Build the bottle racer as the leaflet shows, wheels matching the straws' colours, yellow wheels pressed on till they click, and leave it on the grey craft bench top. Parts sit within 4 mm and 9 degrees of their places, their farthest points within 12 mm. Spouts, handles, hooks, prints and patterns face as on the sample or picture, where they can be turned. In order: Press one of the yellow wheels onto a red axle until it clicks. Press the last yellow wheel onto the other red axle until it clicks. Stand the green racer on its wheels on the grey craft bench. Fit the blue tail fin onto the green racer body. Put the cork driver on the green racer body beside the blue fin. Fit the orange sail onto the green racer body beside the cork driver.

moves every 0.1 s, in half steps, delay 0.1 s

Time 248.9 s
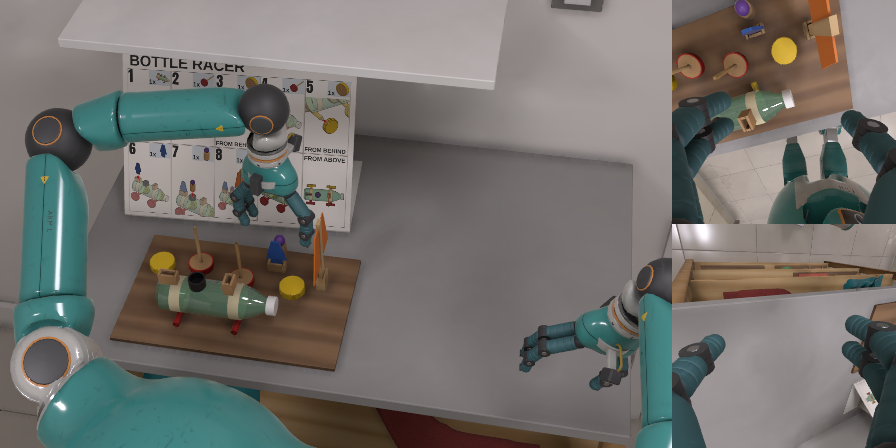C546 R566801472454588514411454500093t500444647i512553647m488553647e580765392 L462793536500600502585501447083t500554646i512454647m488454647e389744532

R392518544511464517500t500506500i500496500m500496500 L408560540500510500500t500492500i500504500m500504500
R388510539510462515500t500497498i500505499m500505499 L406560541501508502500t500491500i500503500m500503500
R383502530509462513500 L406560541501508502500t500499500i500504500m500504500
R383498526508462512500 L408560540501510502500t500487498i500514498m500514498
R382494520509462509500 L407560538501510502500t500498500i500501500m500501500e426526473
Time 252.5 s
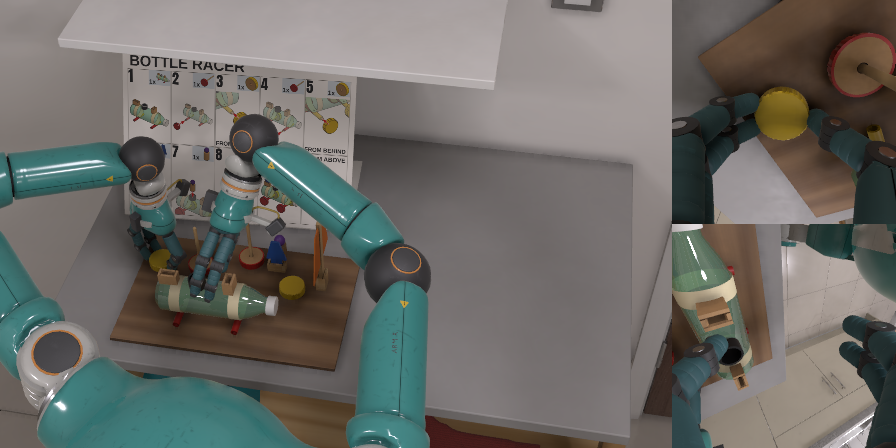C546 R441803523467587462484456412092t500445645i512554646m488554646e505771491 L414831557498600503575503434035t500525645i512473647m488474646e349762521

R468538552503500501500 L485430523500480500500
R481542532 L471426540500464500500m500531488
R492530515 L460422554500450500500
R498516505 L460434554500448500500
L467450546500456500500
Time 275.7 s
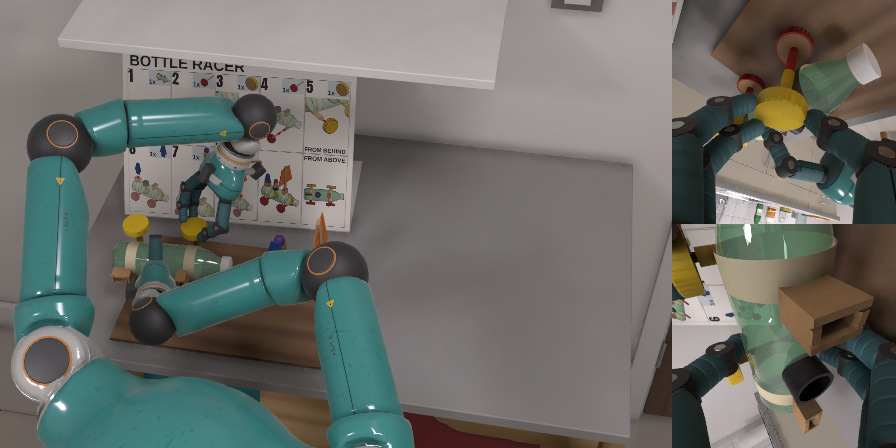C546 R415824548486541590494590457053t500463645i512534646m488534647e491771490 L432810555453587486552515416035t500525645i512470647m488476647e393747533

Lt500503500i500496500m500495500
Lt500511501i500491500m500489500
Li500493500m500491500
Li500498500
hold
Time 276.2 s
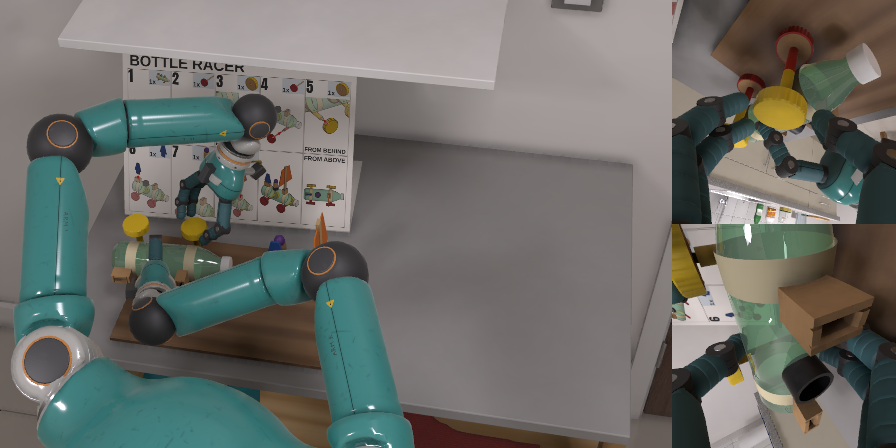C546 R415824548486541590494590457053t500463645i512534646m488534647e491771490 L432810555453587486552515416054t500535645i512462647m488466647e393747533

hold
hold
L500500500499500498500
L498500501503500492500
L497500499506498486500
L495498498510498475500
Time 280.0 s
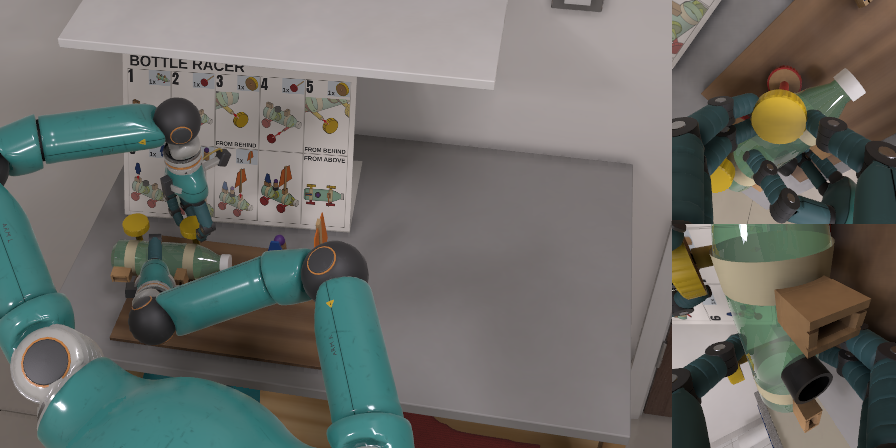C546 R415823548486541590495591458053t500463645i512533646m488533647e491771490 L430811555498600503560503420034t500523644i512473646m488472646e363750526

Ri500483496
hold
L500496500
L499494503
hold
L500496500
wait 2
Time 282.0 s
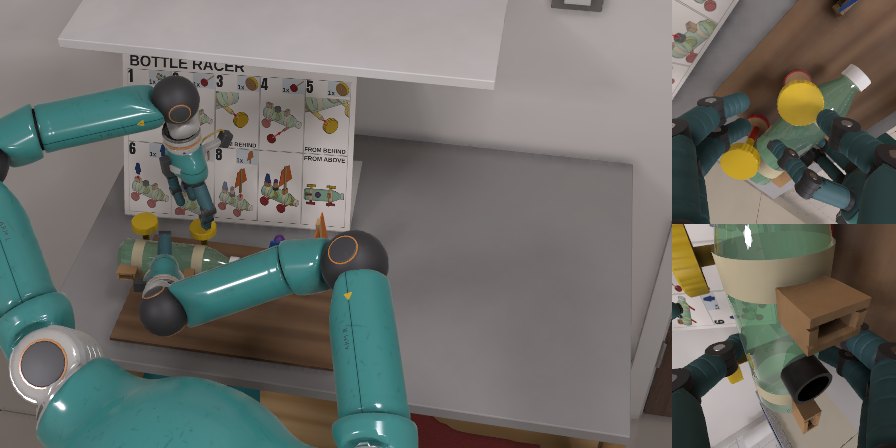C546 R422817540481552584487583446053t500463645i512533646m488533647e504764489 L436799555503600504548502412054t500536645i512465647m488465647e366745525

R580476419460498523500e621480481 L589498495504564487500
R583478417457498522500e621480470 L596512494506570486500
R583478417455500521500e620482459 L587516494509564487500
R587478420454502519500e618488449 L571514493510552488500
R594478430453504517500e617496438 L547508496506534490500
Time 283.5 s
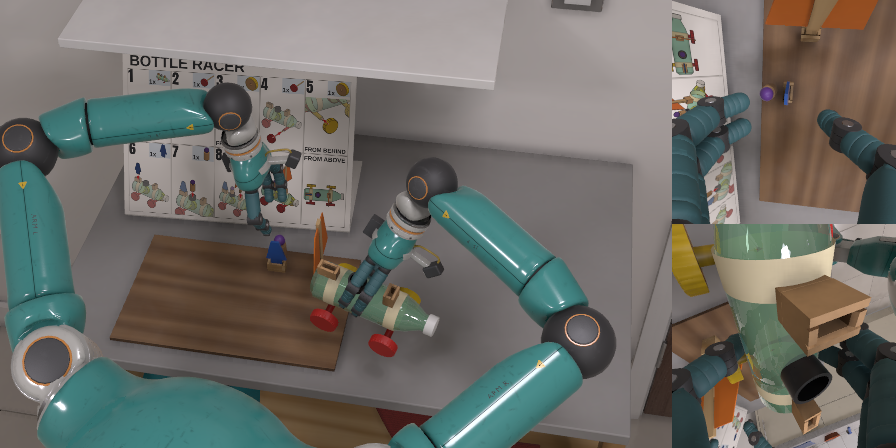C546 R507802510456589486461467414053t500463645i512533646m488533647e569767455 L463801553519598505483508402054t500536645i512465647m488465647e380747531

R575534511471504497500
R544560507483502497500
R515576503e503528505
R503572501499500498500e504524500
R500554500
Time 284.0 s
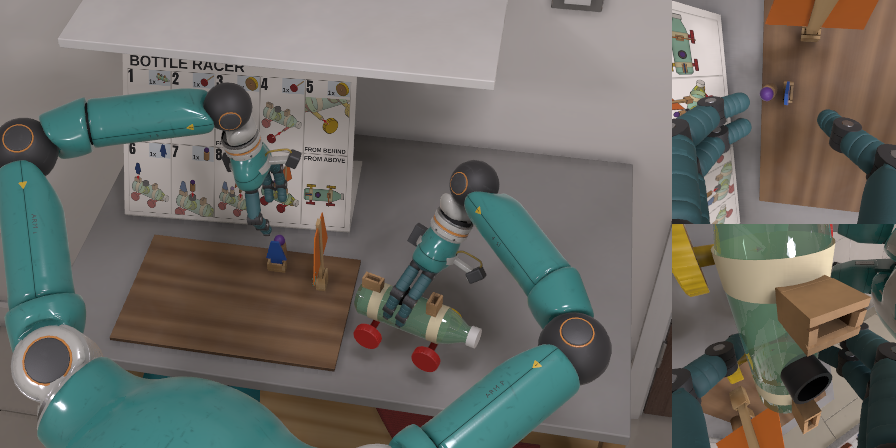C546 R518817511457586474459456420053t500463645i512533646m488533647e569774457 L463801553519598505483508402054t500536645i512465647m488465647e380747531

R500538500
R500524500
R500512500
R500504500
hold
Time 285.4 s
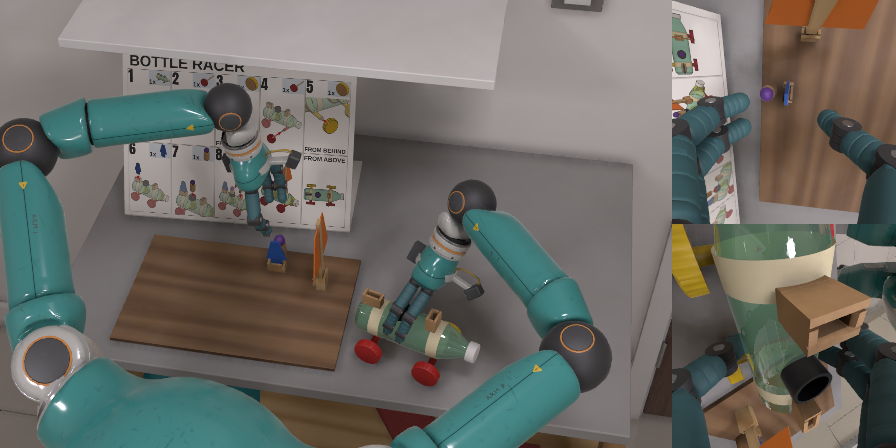C546 R518824511457587475459456420053t500463645i512533646m488533647e570776457 L463801553519598505483508402054t500536645i512465647m488465647e380747531

L500526500
L498534501i500505500m500505500
L498534501t500495500i500505500m500505500
L500538500t500495500i500505500m500505500
L500538500t500495500i500505500m500505500e503510505
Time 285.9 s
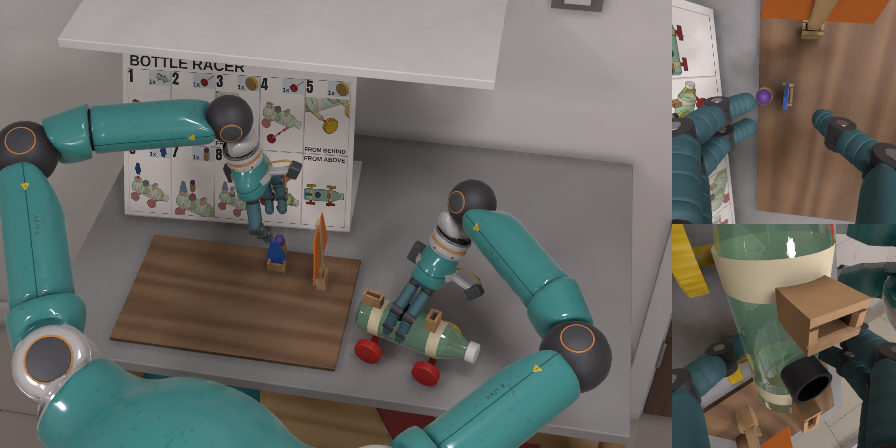C546 R518824511457587475459456420053t500463645i512533646m488533647e570776457 L463809553519598505483508402042t500530645i512471647m488471647e380750533

L500538500t500495500i500505500m500505500e502508504
L501538502t500495500i500505500m500505500e502508504
L498536501t500496500i500505500m500505500
L500532500t500496500i500505500m500505500
L500528500t500496500i500505500m500505500
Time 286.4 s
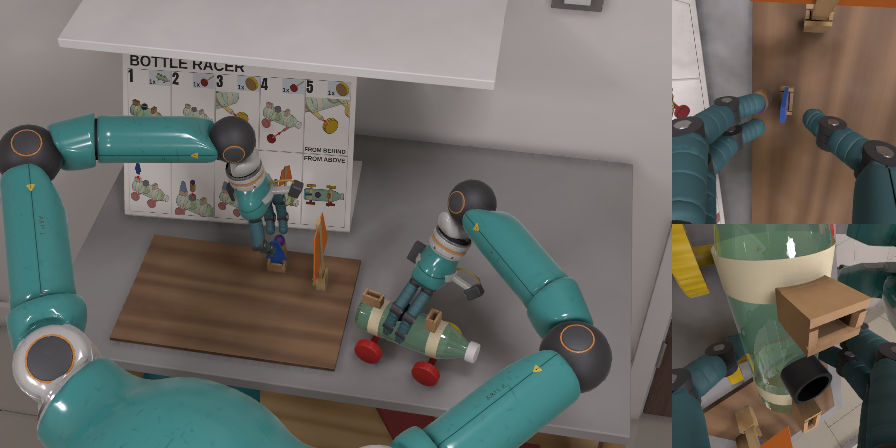C546 R518824511457587475459456420053t500463645i512533646m488533647e570776457 L463819554519598505483508402028t500523645i512478647m488478647e380753534

L500524500t500496500i500505500m500505500
L499516498t500496500i500505500m500505500
L500510500t500496500i500505500m500505500
L500504500t500496500i500505500m500505500
L500502500t500496500i500505500m500505500
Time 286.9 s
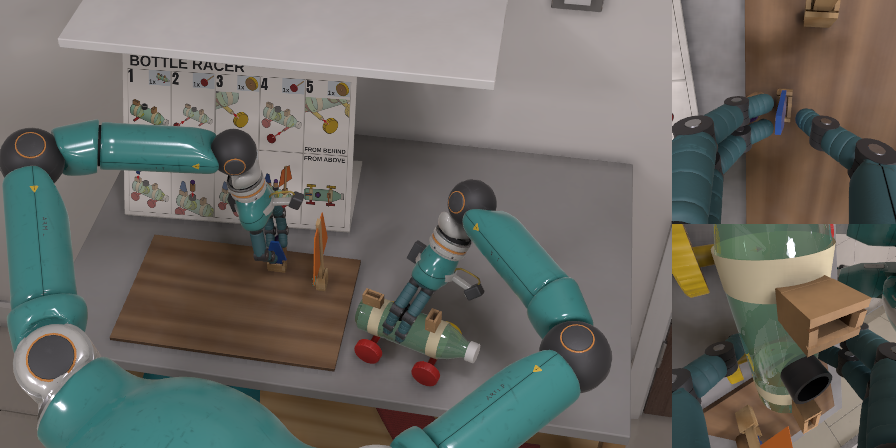C546 R518824511457587475459456420053t500463645i512533646m488533647e570776457 L463824554519598505484508402015t500517645i512485647m488485647e381754534

Lt500496500i500505500m500506500
Lt500496500i500505500m500506500
Lt500496500i500505500m500506500
L500498500t500496501i500505500m500505500
L500486500t500498501i500505500m500501500
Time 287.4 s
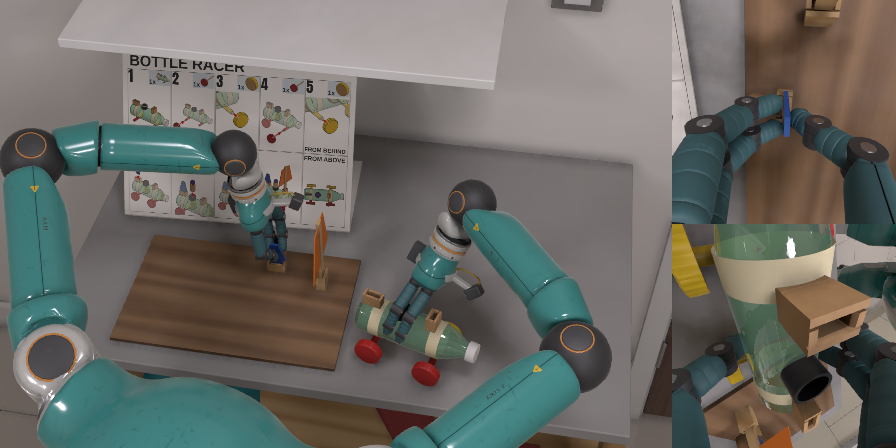C546 R518824511457587475459456420053t500463645i512533646m488533647e570776457 L463824554519598505484508402003t500512645i512492647m488492647e381754534

L501472497t500487493i500510495m500511494
L503466483500502500500t500474484i500520489m500522488
L508464462498504501500t500466475i500527483m500529482
L514462430500506500500
L520462402500508500500t500467477i500527483m500529482e512466487
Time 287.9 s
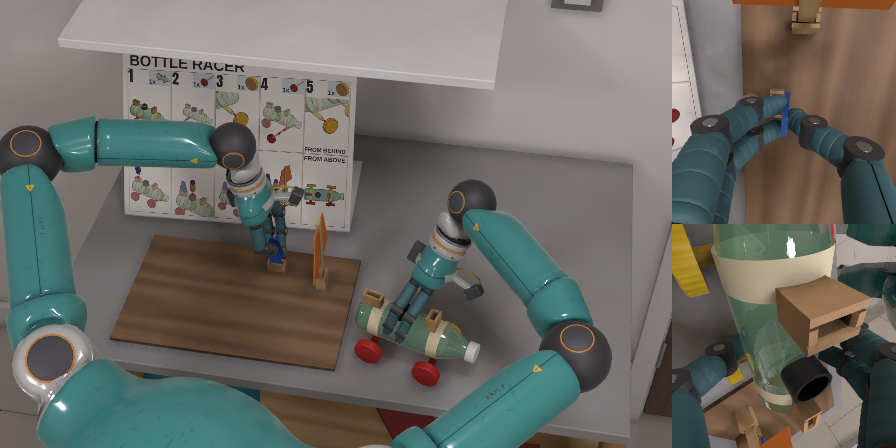C546 R518824511457587475459456420053t500463645i512533646m488533647e570776457 L464817550519598504482508402000t500509644i512494646m488494646e380752533

L526462388500510500500e522460486
L533462384498512501500t500468478e537462488
L547460395498514501500e555464490
L566456413498516501500e576466490
L588452444498516501500e595470488
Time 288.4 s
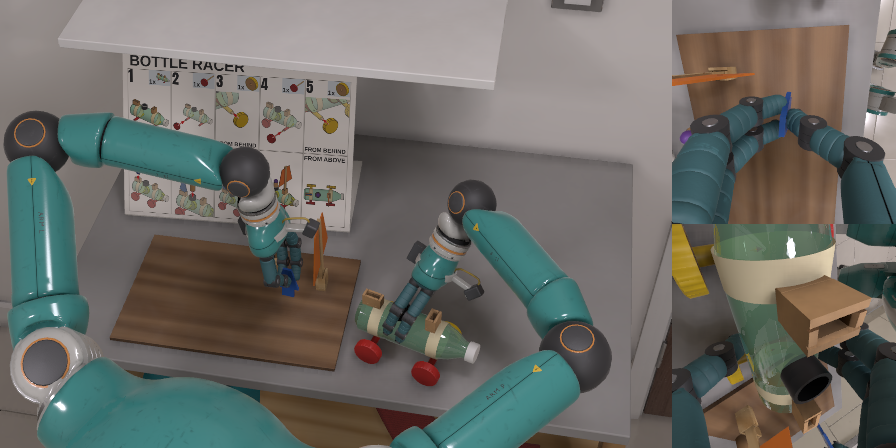C546 R518824511457587475459456420053t500463645i512533646m488533647e570777457 L472807521519598503472508404000t500508644i512494646m488494646e388742530

L605454478500514500500
L606460502500514500500
L596466512500512500500
L567482513500508500500
L540498509501506497500
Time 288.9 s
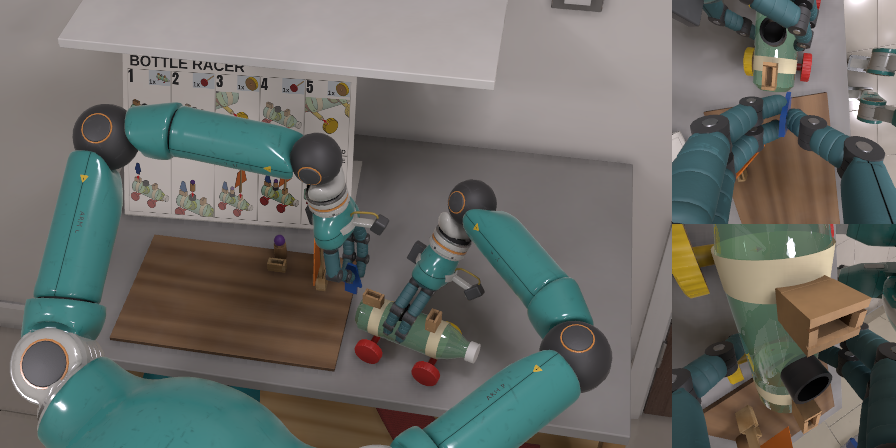C546 R518824511457587475459456420053t500463645i512533646m488533647e570776457 L499795515518598500459508409000t500508644i512494646m488494646e415738527

L519512506
L505522502
L500516500500500500500
L498506501
hold
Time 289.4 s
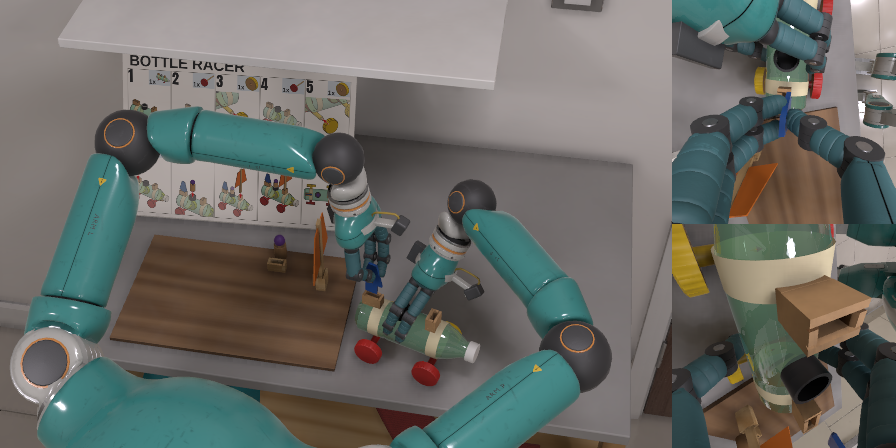C546 R518824511457587475459456420053t500463645i512533646m488533647e570776457 L504797516519598500457508410000t500508644i512494646m488494646e420741527

hold
L502504504503500496500
L504508507504500495500e495494498
L503512505
L501512502
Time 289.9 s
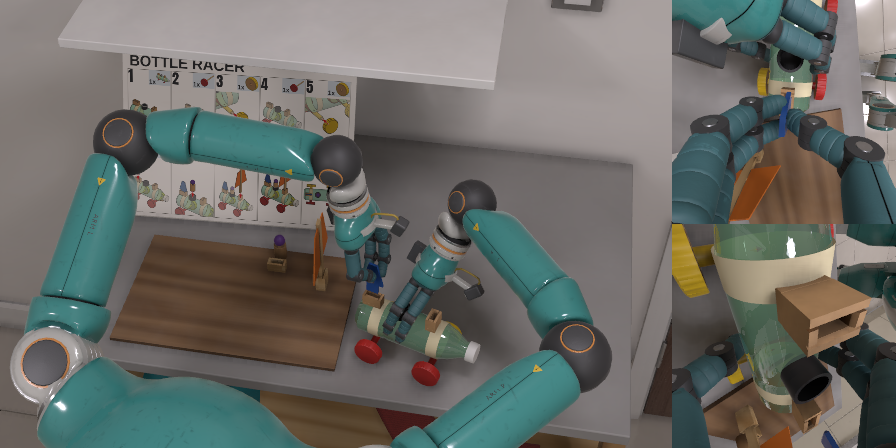C546 R518824511457587475459456420053t500463645i512533646m488533647e570776457 L505799517521598502457511410000t500508644i512494646m488494646e419740527

L500514500
L500512500
L500512500
L500510500
hold
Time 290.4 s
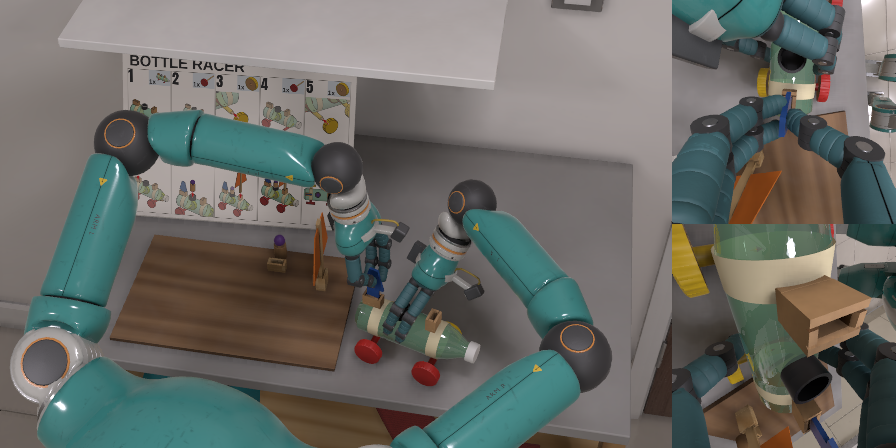C546 R518824511457587475459456420053t500463645i512533646m488533647e570776457 L505802517521598502457511410000t500508644i512494646m488494646e419741527

L500502500
hold
hold
L500508500
L500516500
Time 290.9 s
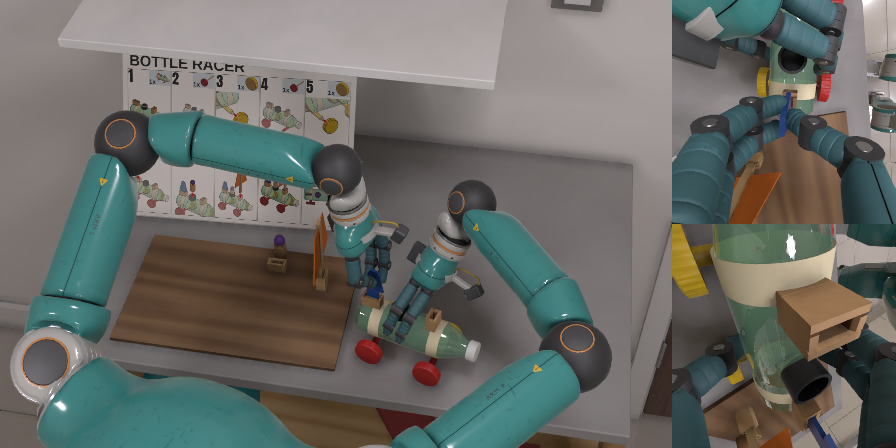C546 R518824511457587475459456420053t500463645i512533646m488533647e570776457 L505802517521598502457511410000t500508644i512494646m488494646e419741527

L500520500
L500522500
L500520500
L500514500
L500506500
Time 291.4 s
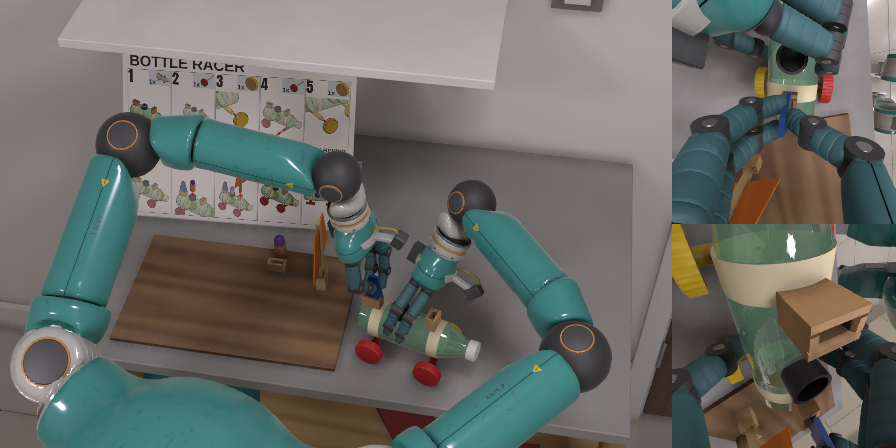C546 R518824511457587475459456420053t500463645i512533646m488533647e570776457 L505805517521598502457511410000t500508644i512494646m488494646e419743528

L500500500
hold
hold
R500500500t500518496i500488498m500486496 L502500499t500475485i500522488m500523488
Rt500506499i500496499m500495499 L502498499t500491496i500508497m500508497
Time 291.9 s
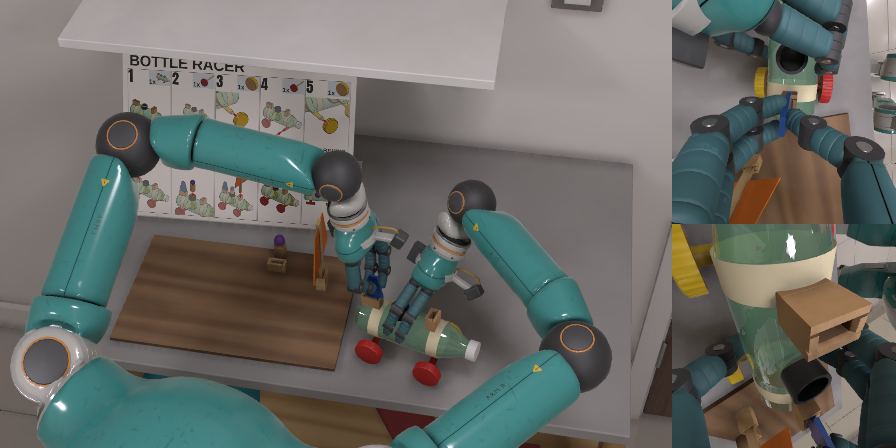C546 R518824511457587475459456420053t500463645i512533646m488533647e570776457 L504805517521598502457511410000t500508644i512494646m488494646e419743528

Rt500499500i500501500m500501500 Lt500501500i500499500m500499500
Rt500498500i500502500m500502500 L500500500t500502500i500498500m500498500
Rt500497500i500503500m500503500 Lt500503500i500497500m500497500
Rt500496500i500504500m500504500 L500498500t500503499i500496499m500496499
Rt500490500i500510500m500511500 L500484500t500508500i500492499m500491499
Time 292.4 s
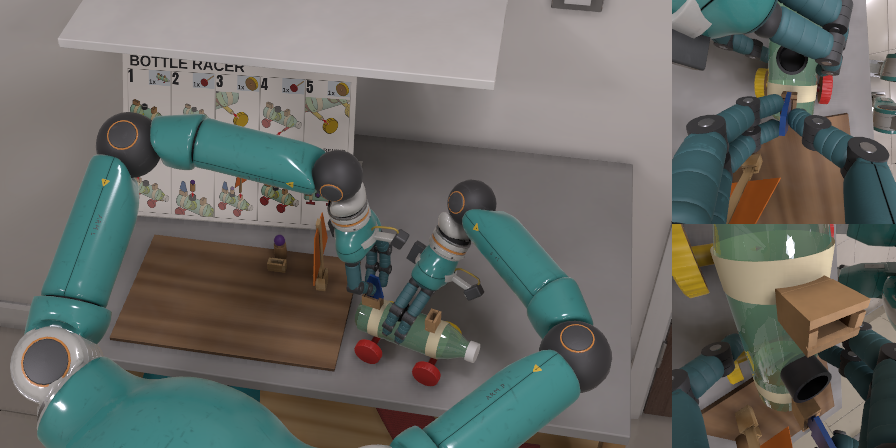C546 R518824511457587475459456420061t500459645i512537646m488536647e570776457 L505805517521598502457511410005t500512644i512491647m488491647e419743528

R500498500t500494500 L500470500t500506501i500493500m500493500
R500486500i500507500m500507500 L498458501t500503501
R500472500 L493450499
R499452503499502498500 L469454491e467472492
R494436505498504496500 L440460483500498500500
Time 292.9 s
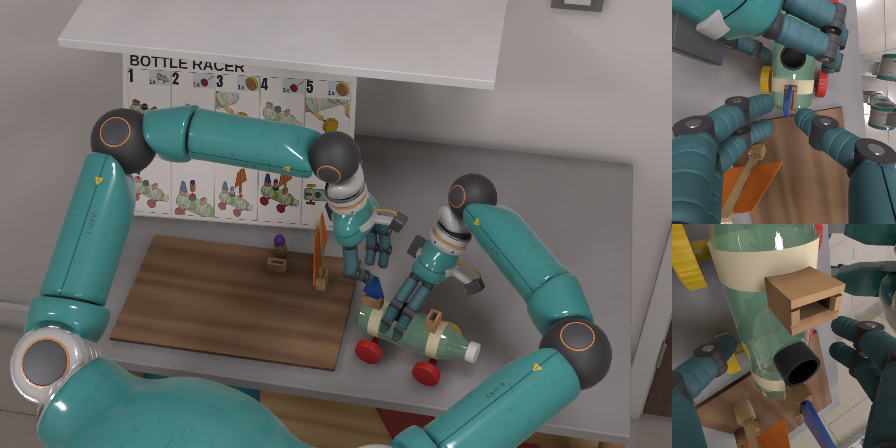C546 R518819511457587475459456420075t500453645i512545646m488545647e570775457 L503795517521598502457511410016t500517645i512484646m488484646e418740527

R473428523498518487500 L412460477
R453430544498534479500 L393462471e402492505
R433440563499548471500 L383462470e396502503
R422454576500558469500 L383464470e398512503
R417462578502564470500 L391466470e408516500
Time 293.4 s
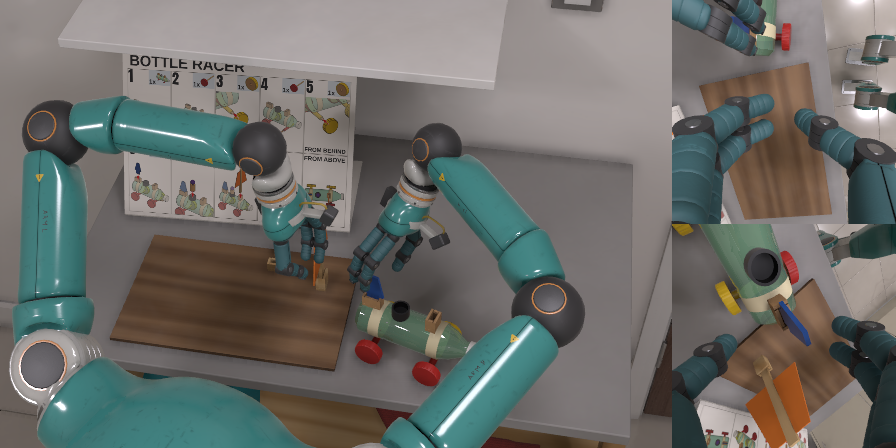C546 R504801525469594487426467441076t500453645i512545646m488546647e556760468 L473784509522598502458512410016t500517645i512484646m488484646e390736527

R415464579505566470500 L403470473
R416466581509568473500 L430478482
R416466581512568476500 L458486488
R417468580515568481500 L481494494
R418472578516568483500 Le497506504
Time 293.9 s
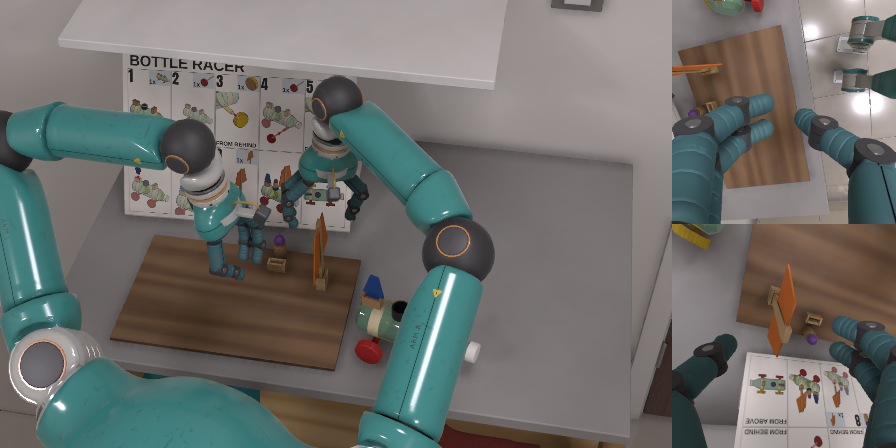C546 R484792545488599506401489491076t500453645i512545646m488546647e532749479 L457779504521598502458511410016t500517645i512484646m488484646e376738525

R429494568518558486500
R441522557517548489500
R462554540512534494500
R476574523508520498500
R490564512504508500500
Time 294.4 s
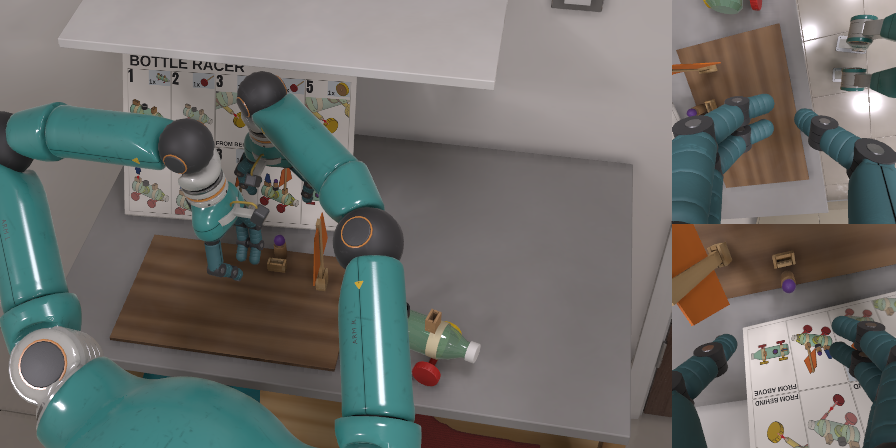C546 R468799561504598520407497536076t500453645i512545646m488546647e503752486 L457779504521598502458511410016t500517645i512484646m488484646e376739525

R497542504
R500520500
R500506500500500500500
R500500500
hold
R500502500t500504500i500496500m500496500
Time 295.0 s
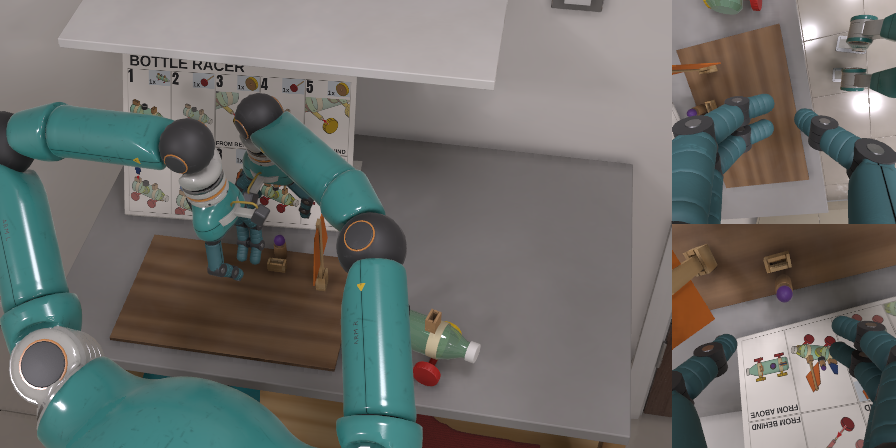C546 R467805562505598521407497537076t500453645i512545646m488546647e504754486 L457779504521598502458511410016t500517645i512484646m488484646e376739525

R499510498t500512500i500488500m500488500
R499522498t500512500i500488500
R499530498t500512500i500488500m500488500
R499534498t500512500i500488500m500488500
R499534498t500512500i500488500m500488500
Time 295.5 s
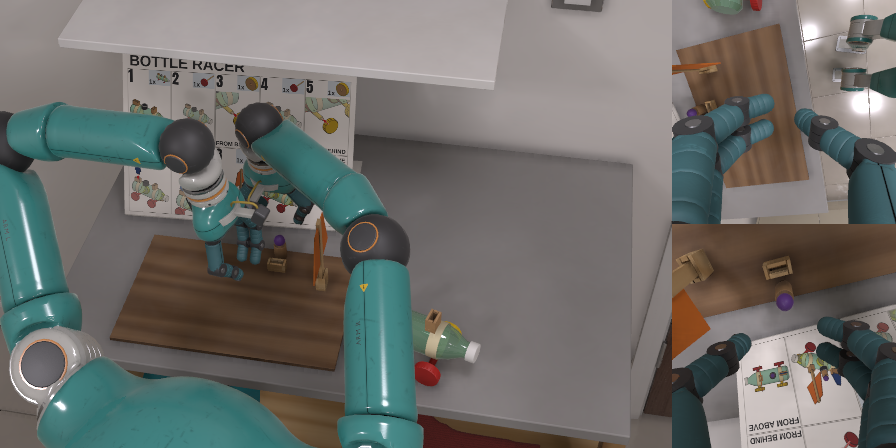C546 R467810561505598521407497537050t500466646i512533646m488533647e505755487 L457779504521598502458511410016t500517645i512484646m488484646e376739525

R499536498t500512500i500488500m500488500
R497538499t500512500i500488500m500488500
R496538497t500509497i500493498m500493498
R497536499t500503500i500498500m500497500
R499534498t500506498i500495499m500495499
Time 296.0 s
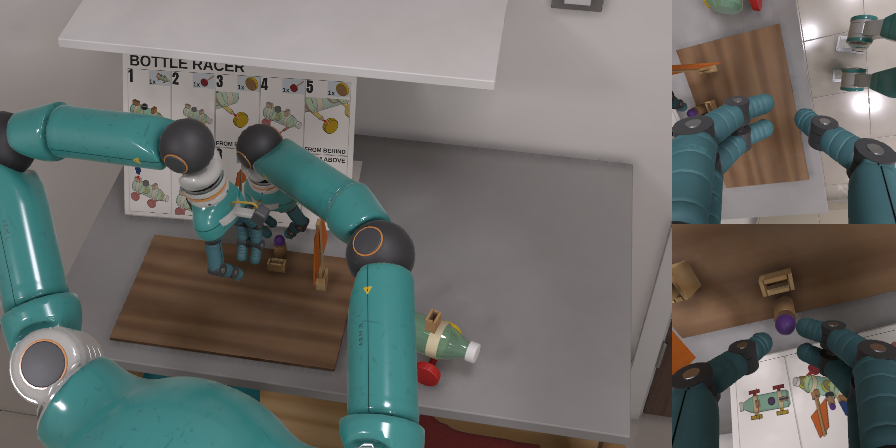C546 R466821561505598521407497537017t500483644i512517646m488517646e507760488 L457779504521598502458511410016t500517645i512484646m488484646e376739525

R499532498t500518493i500486496m500486495
R500528500t500502500i500498500m500498500
R500526500t500508497i500494498m500492497
R500532500498500501500
R500526500t500511496m500489497
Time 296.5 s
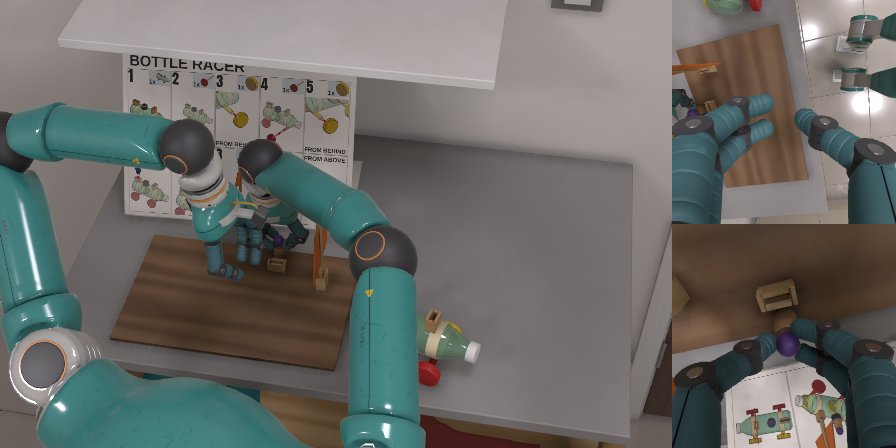C546 R466828561504598521407496537010t500487644i512513645m488515646e508763489 L457779504521598502458511410016t500517645i512484646m488484646e376739525

R500514500t500509496m500491497
hold
R502514499t500509497
hold
Rt500510497i500493498m500489497
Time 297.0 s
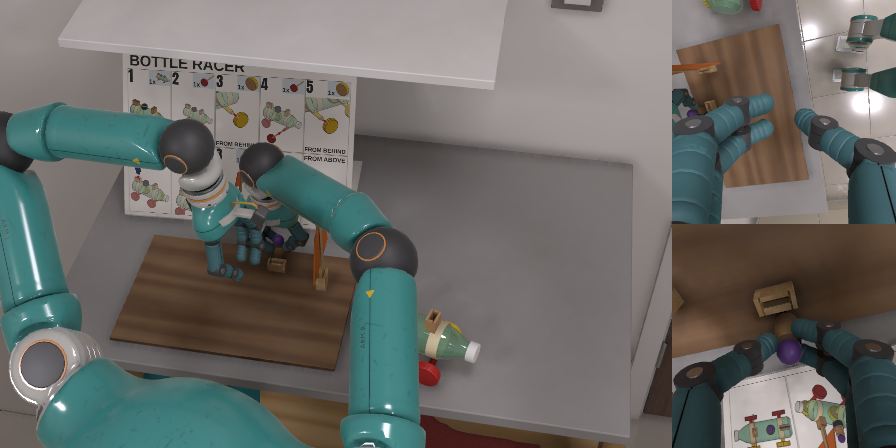C546 R466828561504597522407496537011t500486644i512514645m488515645e508764489 L457779504521598502458511410016t500517645i512484646m488484646e376739525

Rt500511495m500490497
Ri500494498m500490497
Rt500509496i500496499m500491497
R500500500t500508497i500497499m500492497
R500488500t500507497
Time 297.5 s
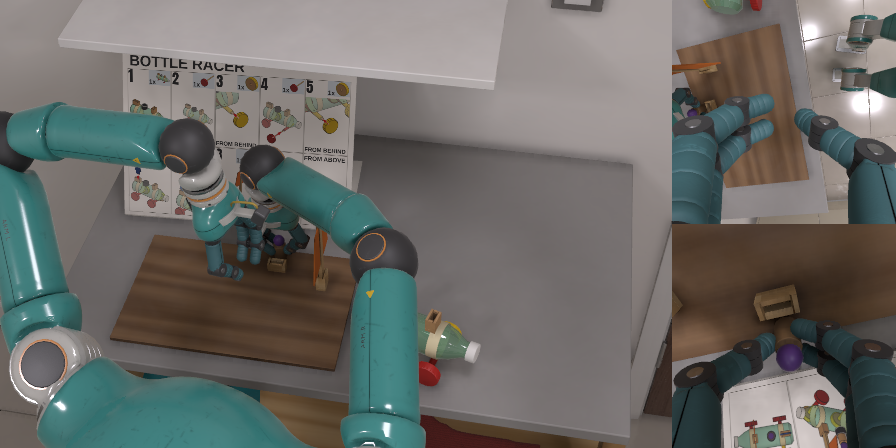C546 R466830561504598521407496537012t500486644i512513645m488516647e508764489 L457779504521598502458511410016t500517645i512484646m488484646e376739525

R500468500t500507498m500491497
R502436499500498500500
R502410495
R508392485500492500500m500493498
R516386474497486499500t500506498i500497499m500494498
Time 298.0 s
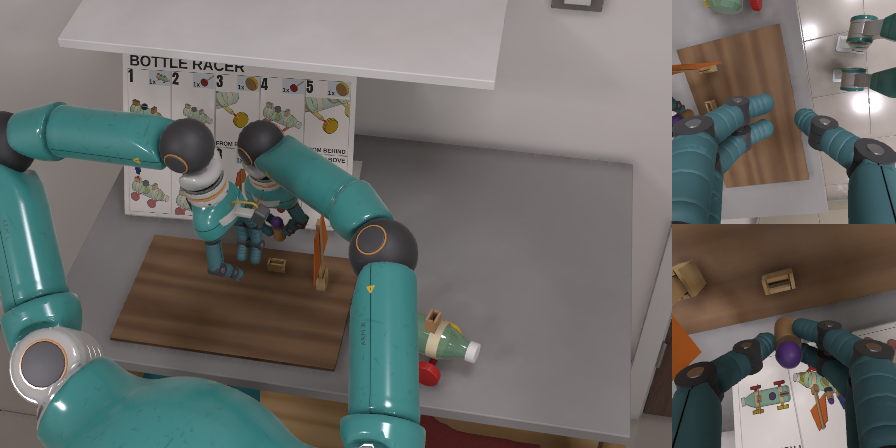C546 R467811559504598521406496534012t500485645i512514646m488516646e509755486 L457779504521598502458511410016t500517645i512484646m488484646e376739525

R528396454497478499500t500504498i500498499m500495498
R538414434497468499500i500499500m500496499e573438458
R550442414496456500500t500503499
R559466400494448501500t500505499 L500500500
R570478399496444500500t500506498i500496499m500494498
